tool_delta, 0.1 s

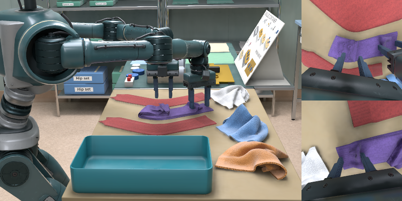R 166 555 1611, 0 100 0, -92 0 -39, 52. L 33 500 1569, 1 100 0, 100 -1 -8, 38. Base. Camera 576, -1 32 95, 100 3 0

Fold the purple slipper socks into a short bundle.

R500500500500500500500 L493482491500500507506 B500500500
